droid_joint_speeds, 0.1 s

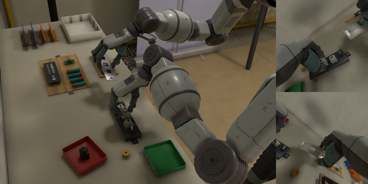R joints 4 37 8 132 22 -61 13, 566 -365 144, 34 -10 -93, 93 13 33, 45, tips 22 25 153, 34 91 154, 9 91 154. L joints 62 15 -78 114 8 -103 84, 541 -137 68, 3 0 -100, -99 -10 -3, 25, tips 22 -35 153, 33 -80 154, 8 -79 154. Torso joints 521. Camera 738 777 858, -21 -77 -60, -97 26 1

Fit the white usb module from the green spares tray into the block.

[0.00, 0.00, 0.00, 0.00, 0.00, 0.00, 0.00, 0.74, 0.000, 0.000, 0.000, 0.000, 0.000, 0.000, 0.000, 0.000, 0.000, -0.02, 0.01, -0.01, -0.01, -0.03, 0.03, 0.01, 0.91, 0.000, 0.000, 0.000, 0.000, 0.000, 0.000, 0.000, 0.000, 0.000, 0.000]
